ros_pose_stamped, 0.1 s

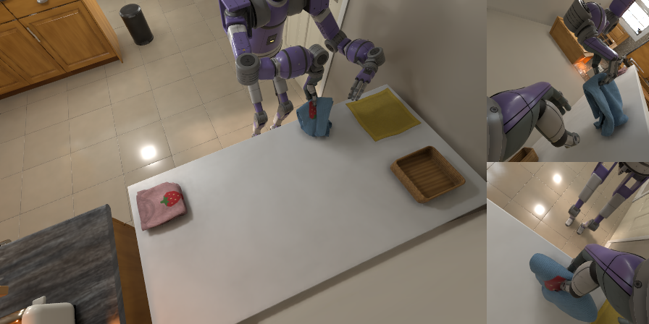R 487 0 949, 72 -1 -70, -70 1 -72, 2, tips 17 40 124, 20 58 126, 4 57 125, -13 52 122. L 518 188 932, 38 -55 -74, -42 61 -67, 48, tips 15 -15 125, 21 -78 125, 4 -78 125, -12 -79 122. Base. Camera 1088 -532 1833, -46 11 -88, 39 92 -9
right_pose: {position: {x: 0.4869, y: 0.0002, z: 0.9488}, orientation: {x: -0.648, y: 0.655, z: -0.276, w: 0.275}}
right_gripper: {position: 0.0023}
right_thumb: {thumb_x: 0.0169, thumb_y: 0.0403, thumb_z: 0.1236}
right_index: {index_x: 0.0201, index_y: 0.0582, index_z: 0.1259}
right_middle: {middle_x: 0.0036, middle_y: 0.0571, middle_z: 0.1246}
right_ring: {ring_x: -0.0127, ring_y: 0.0518, ring_z: 0.1222}
left_pose: {position: {x: 0.5183, y: 0.1881, z: 0.9323}, orientation: {x: -0.274, y: 0.892, z: -0.343, w: 0.105}}
left_gripper: {position: 0.0479}
left_thumb: {thumb_x: 0.0147, thumb_y: -0.0152, thumb_z: 0.1245}
left_index: {index_x: 0.0213, index_y: -0.0780, index_z: 0.1255}
left_middle: {middle_x: 0.0039, middle_y: -0.0782, middle_z: 0.1254}
left_ring: {ring_x: -0.0124, ring_y: -0.0786, ring_z: 0.1216}
base: {forward: 0.0000, left: 0.0000, turn_left: 0.000}

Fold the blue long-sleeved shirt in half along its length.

right_pose: {position: {x: 0.4729, y: -0.0001, z: 0.9326}, orientation: {x: -0.638, y: 0.645, z: -0.299, w: 0.298}}
right_gripper: {position: 0.0000}
right_thumb: {thumb_x: 0.0204, thumb_y: 0.0748, thumb_z: 0.1046}
right_index: {index_x: 0.0197, index_y: 0.0344, index_z: 0.1148}
right_middle: {middle_x: 0.0048, middle_y: 0.0475, middle_z: 0.1202}
right_ring: {ring_x: -0.0125, ring_y: 0.0519, ring_z: 0.1219}
left_pose: {position: {x: 0.5181, y: 0.1881, z: 0.9324}, orientation: {x: -0.274, y: 0.892, z: -0.343, w: 0.105}}
left_gripper: {position: 0.0480}
left_thumb: {thumb_x: 0.0148, thumb_y: -0.0149, thumb_z: 0.1246}
left_index: {index_x: 0.0212, index_y: -0.0781, index_z: 0.1255}
left_middle: {middle_x: 0.0039, middle_y: -0.0783, middle_z: 0.1254}
left_ring: {ring_x: -0.0123, ring_y: -0.0788, ring_z: 0.1217}
base: {forward: 0.0002, left: -0.0002, turn_left: 0.000}
